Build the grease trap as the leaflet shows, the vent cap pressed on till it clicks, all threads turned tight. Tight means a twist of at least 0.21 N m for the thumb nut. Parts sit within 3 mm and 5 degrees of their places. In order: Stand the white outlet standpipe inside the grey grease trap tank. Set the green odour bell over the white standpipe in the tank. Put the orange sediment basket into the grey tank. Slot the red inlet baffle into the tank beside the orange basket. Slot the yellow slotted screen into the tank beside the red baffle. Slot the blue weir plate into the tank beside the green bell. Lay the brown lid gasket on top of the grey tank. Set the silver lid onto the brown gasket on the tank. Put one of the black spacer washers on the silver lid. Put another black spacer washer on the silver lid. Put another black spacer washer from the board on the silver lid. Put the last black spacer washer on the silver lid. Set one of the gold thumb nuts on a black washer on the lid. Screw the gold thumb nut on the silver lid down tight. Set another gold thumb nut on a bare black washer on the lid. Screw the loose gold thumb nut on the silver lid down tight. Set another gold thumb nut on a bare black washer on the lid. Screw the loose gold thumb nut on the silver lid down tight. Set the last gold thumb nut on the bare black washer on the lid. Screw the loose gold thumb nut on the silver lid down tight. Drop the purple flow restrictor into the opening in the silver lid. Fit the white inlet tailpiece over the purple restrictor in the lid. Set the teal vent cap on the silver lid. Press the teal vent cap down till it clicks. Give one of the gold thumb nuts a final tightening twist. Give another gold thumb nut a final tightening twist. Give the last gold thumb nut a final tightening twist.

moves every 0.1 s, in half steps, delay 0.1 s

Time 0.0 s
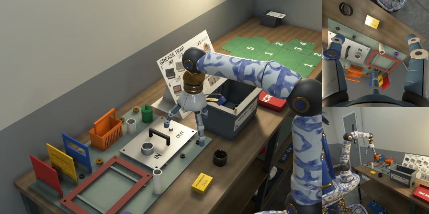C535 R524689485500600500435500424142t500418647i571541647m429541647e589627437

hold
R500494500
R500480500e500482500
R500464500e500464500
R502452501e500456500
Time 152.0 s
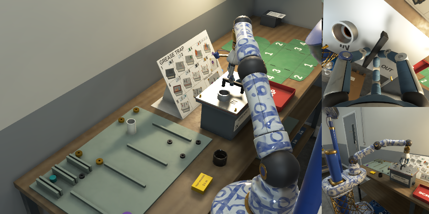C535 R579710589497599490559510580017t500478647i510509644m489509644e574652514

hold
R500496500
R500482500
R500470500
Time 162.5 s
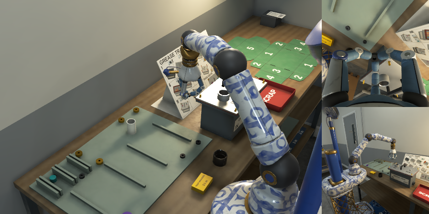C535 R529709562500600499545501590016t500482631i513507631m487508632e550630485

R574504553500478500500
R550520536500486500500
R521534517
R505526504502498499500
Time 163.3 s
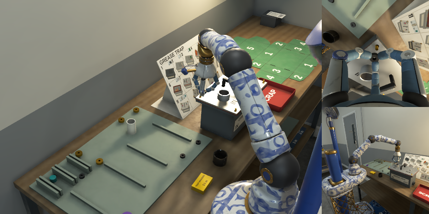C535 R545714573500600499530501595016t500482631i513507631m487508632e556635495

R496502501
R491504501
R490504502
R490504502
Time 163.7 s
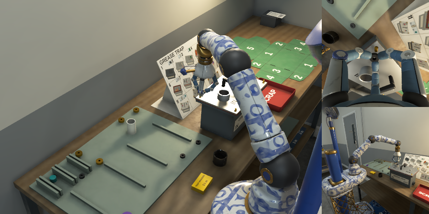C535 R543714574500600499530501595016t500482631i513507631m487507632e555635495

R491506501500500497500
R491506501
R494508502
R498510501
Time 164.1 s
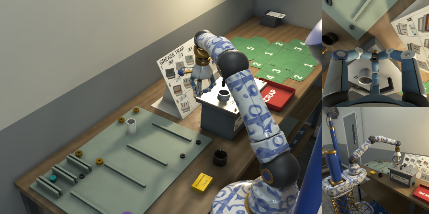C535 R541716574502600499530500595016t500482631i513507631m487507632e554637496

R500510500
R500510500
R500510500
R500512500
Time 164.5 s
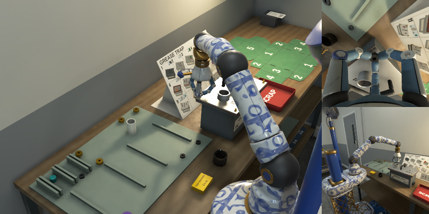C535 R541718574502600500530500595016t500482631i513507631m487507632e553637496

R500512500
R500512500
R500510500
R500510500
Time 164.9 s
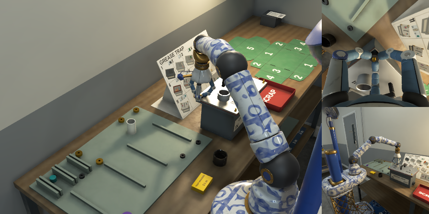C535 R541721574502600500530500595016t500482631i513507631m487507631e553638496

R500500500
hold
hold
hold
hold
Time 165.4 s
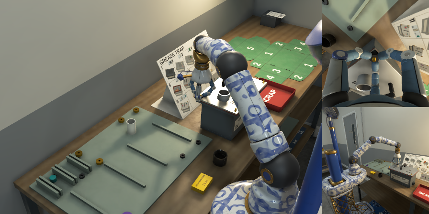C535 R541721574502600500530500595016t500482631i513507631m487507631e553638496

hold
Rt500504498i493496496m507495496
Rt500501499i498499499m502499499
Rt500499500i501500500m499500500
Rt500499500i501501500m499501500
Rt500498500i502501500m498501500
Rt500497500i502501500m498501500
